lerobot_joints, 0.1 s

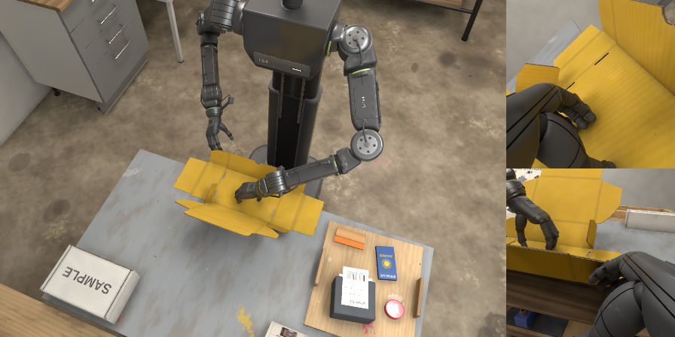R joints -45 34 -10 124 30 -12 31, 283 -155 893, 22 62 -75, 98 -10 20, 70, tips 13 -2 104, 18 81 105, 3 81 105, -10 81 102, -23 82 89. L joints 58 30 -94 85 86 -36 -38, 454 14 875, 1 0 -100, -9 100 -1, 48, tips 13 -9 105, 17 -69 106, 3 -69 105, -11 -68 102, -23 -70 92. Torso joints 856. Base. Camera 1042 275 2109, -49 -20 -85, -37 93 -1
{"right_j1.pos": -45.3, "right_j2.pos": 33.6, "right_j3.pos": -9.5, "right_j4.pos": 124.3, "right_j5.pos": 30.2, "right_j6.pos": -11.8, "right_j7.pos": 30.7, "right_grip.pos": 87, "right_thumb_x.pos": 12.6, "right_thumb_y.pos": -2.0, "right_thumb_z.pos": 104.3, "right_index_x.pos": 17.6, "right_index_y.pos": 81.1, "right_index_z.pos": 105.4, "right_middle_x.pos": 2.9, "right_middle_y.pos": 81.0, "right_middle_z.pos": 105.0, "right_ring_x.pos": -10.4, "right_ring_y.pos": 81.2, "right_ring_z.pos": 102.3, "right_little_x.pos": -23.4, "right_little_y.pos": 81.9, "right_little_z.pos": 89.0, "left_j1.pos": 58.1, "left_j2.pos": 29.7, "left_j3.pos": -93.8, "left_j4.pos": 85.1, "left_j5.pos": 86.2, "left_j6.pos": -36.5, "left_j7.pos": -38.5, "left_grip.pos": 59, "left_thumb_x.pos": 12.7, "left_thumb_y.pos": -8.6, "left_thumb_z.pos": 104.7, "left_index_x.pos": 17.4, "left_index_y.pos": -69.0, "left_index_z.pos": 105.5, "left_middle_x.pos": 3.3, "left_middle_y.pos": -68.6, "left_middle_z.pos": 105.4, "left_ring_x.pos": -10.9, "left_ring_y.pos": -68.1, "left_ring_z.pos": 101.9, "left_little_x.pos": -23.3, "left_little_y.pos": -70.1, "left_little_z.pos": 91.8, "t1.pos": 856.2, "forward.pos": 0.0, "left.pos": 0.0, "turn_left.pos": 0.0}

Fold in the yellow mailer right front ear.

{"right_j1.pos": -45.1, "right_j2.pos": 33.5, "right_j3.pos": -9.4, "right_j4.pos": 124.4, "right_j5.pos": 30.2, "right_j6.pos": -12.3, "right_j7.pos": 30.7, "right_grip.pos": 88, "right_thumb_x.pos": 12.6, "right_thumb_y.pos": -2.5, "right_thumb_z.pos": 104.0, "right_index_x.pos": 17.5, "right_index_y.pos": 80.9, "right_index_z.pos": 105.5, "right_middle_x.pos": 2.9, "right_middle_y.pos": 80.9, "right_middle_z.pos": 105.0, "right_ring_x.pos": -10.2, "right_ring_y.pos": 81.7, "right_ring_z.pos": 102.5, "right_little_x.pos": -23.5, "right_little_y.pos": 82.3, "right_little_z.pos": 88.8, "left_j1.pos": 57.5, "left_j2.pos": 29.4, "left_j3.pos": -94.1, "left_j4.pos": 83.9, "left_j5.pos": 86.5, "left_j6.pos": -36.5, "left_j7.pos": -39.4, "left_grip.pos": 58, "left_thumb_x.pos": 13.4, "left_thumb_y.pos": -6.2, "left_thumb_z.pos": 104.6, "left_index_x.pos": 17.4, "left_index_y.pos": -67.9, "left_index_z.pos": 105.5, "left_middle_x.pos": 3.4, "left_middle_y.pos": -64.1, "left_middle_z.pos": 106.1, "left_ring_x.pos": -10.9, "left_ring_y.pos": -67.9, "left_ring_z.pos": 101.9, "left_little_x.pos": -23.2, "left_little_y.pos": -70.4, "left_little_z.pos": 91.8, "t1.pos": 855.4, "forward.pos": 0.0, "left.pos": 0.0, "turn_left.pos": 0.0}
